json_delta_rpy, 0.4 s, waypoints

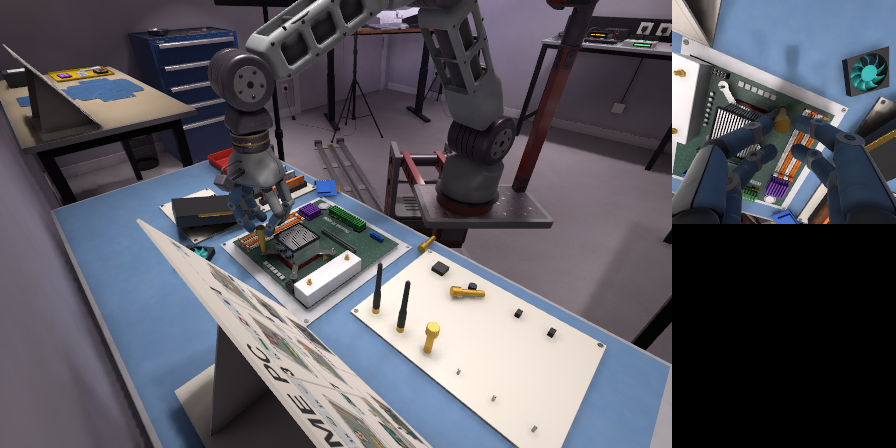R 655 -508 78, 0 0 -100, -37 -93 -1, 20, tips 18 -18 146, 18 18 147, -18 16 146, -18 -16 146. Base. Camera 1159 -365 439, -81 -1 -59, -1 100 -1

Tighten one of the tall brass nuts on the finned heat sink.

{"arm": {"position": {"x": 1.2, "y": -14.9, "z": -0.5}, "rotation": {"roll": -0.3, "pitch": -0.1, "yaw": 52.2}, "thumb": {"thumb_x": 0.0, "thumb_y": 0.1, "thumb_z": 0.5}, "index": {"index_x": 0.0, "index_y": 1.0, "index_z": 0.5}, "middle": {"middle_x": 0.0, "middle_y": 1.1, "middle_z": 0.4}, "ring": {"ring_x": 0.0, "ring_y": -0.8, "ring_z": 0.2}}, "base": {"forward": 0.2, "left": -0.1, "turn_left": 0.0}}
